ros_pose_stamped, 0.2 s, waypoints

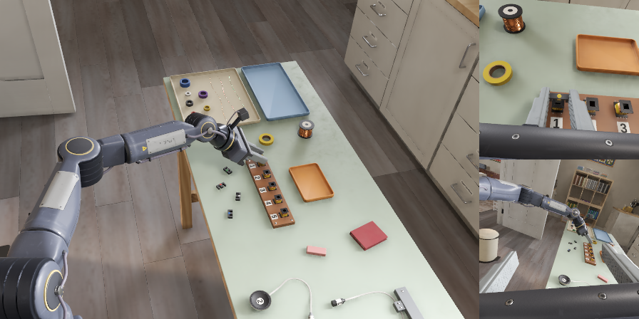R 456 -49 263, -13 99 -7, 92 14 35, 110. L 644 616 48, 78 0 -63, 0 -100 0, 24. Camera 263 -316 1013, 23 68 -70, 96 -28 5
right_pose: {position: {x: 0.4564, y: -0.0494, z: 0.2631}, orientation: {x: -0.376, y: -0.627, z: -0.535, w: 0.423}}
right_gripper: {position: 0.1100}
left_pose: {position: {x: 0.6437, y: 0.6159, z: 0.0484}, orientation: {x: -0.903, y: 0.000, z: -0.430, w: 0.000}}
left_gripper: {position: 0.0241}

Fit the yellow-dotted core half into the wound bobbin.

right_pose: {position: {x: 0.4563, y: -0.0495, z: 0.2632}, orientation: {x: -0.376, y: -0.627, z: -0.535, w: 0.422}}
left_pose: {position: {x: 0.6439, y: 0.6160, z: 0.0464}, orientation: {x: -0.903, y: 0.000, z: -0.431, w: 0.000}}
left_gripper: {position: 0.0143}
